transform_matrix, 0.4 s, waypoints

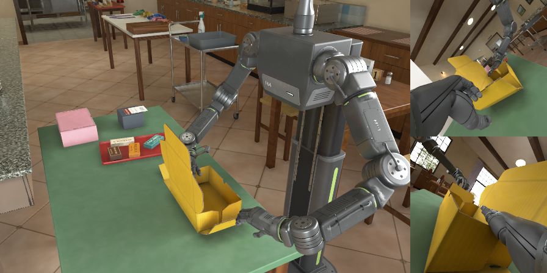R 414 -83 27, 9 56 -82, 50 68 53, 25, tips 44 88 62, 23 122 80, 4 129 85, -14 122 82, -33 103 72. L 424 277 111, 14 -52 -84, -22 81 -54, 37, tips 13 -13 105, 17 -63 105, 3 -64 105, -10 -65 102, -23 -66 92. Base. Camera 901 884 796, -43 -78 -46, -88 48 0
right matrix: -0.859 0.504 0.092 0.414 0.462 0.685 0.563 -0.083 0.220 0.527 -0.821 0.027; gripper: 0.025; thumb: 0.044 0.088 0.062; index: 0.023 0.122 0.080; middle: 0.004 0.129 0.085; ring: -0.014 0.122 0.082; little: -0.033 0.103 0.072
left matrix: -0.966 -0.221 0.135 0.424 -0.259 0.813 -0.521 0.277 0.005 -0.538 -0.843 0.111; gripper: 0.037; thumb: 0.013 -0.013 0.105; index: 0.017 -0.063 0.105; middle: 0.003 -0.064 0.105; ring: -0.010 -0.065 0.102; little: -0.023 -0.066 0.092
base: 0.000 0.000 0.000

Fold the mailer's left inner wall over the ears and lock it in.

right matrix: -0.854 0.515 0.077 0.414 0.459 0.674 0.579 -0.084 0.247 0.529 -0.812 0.019; gripper: 0.027; thumb: 0.048 0.087 0.062; middle: 0.004 0.128 0.086; ring: -0.015 0.121 0.083; little: -0.035 0.101 0.074
left matrix: -0.966 -0.219 0.136 0.424 -0.258 0.812 -0.524 0.277 0.004 -0.541 -0.841 0.105; gripper: 0.036; thumb: 0.013 -0.014 0.105; index: 0.017 -0.064 0.105; middle: 0.003 -0.063 0.105; ring: -0.010 -0.066 0.102
base: 0.000 -0.001 0.000
